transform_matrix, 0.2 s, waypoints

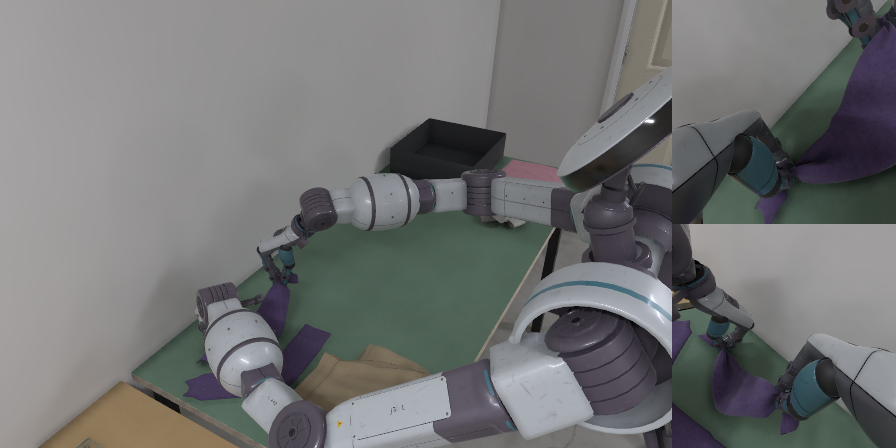R 854 -80 955, 0 0 -100, 98 20 0, 0, tips 20 44 154, 31 62 155, 5 60 154. L 922 104 841, 1 -1 -100, -91 41 -2, 0, tips 20 -42 154, 30 -61 154, 4 -59 153. Base. Camera 20 905 1905, 47 -71 -52, -84 -54 -2
right matrix: -0.196 0.981 -0.003 0.854 0.981 0.196 0.000 -0.080 0.000 -0.003 -1.000 0.955; gripper: 0.000; thumb: 0.020 0.044 0.154; index: 0.031 0.062 0.155; middle: 0.005 0.060 0.154
left matrix: -0.411 -0.911 0.013 0.922 -0.911 0.411 -0.013 0.104 0.006 -0.017 -1.000 0.841; gripper: 0.000; thumb: 0.020 -0.042 0.154; index: 0.030 -0.061 0.154; middle: 0.004 -0.059 0.153
base: 0.000 0.000 0.000

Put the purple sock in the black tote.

right matrix: -0.196 0.981 -0.004 0.855 0.981 0.196 0.000 -0.080 0.001 -0.004 -1.000 0.954; thumb: 0.026 0.083 0.137; index: 0.028 0.038 0.143; middle: 0.007 0.049 0.148
left matrix: -0.414 -0.910 0.017 0.922 -0.910 0.414 -0.012 0.104 0.004 -0.020 -1.000 0.840; thumb: 0.026 -0.082 0.137; index: 0.028 -0.036 0.142; middle: 0.007 -0.049 0.148
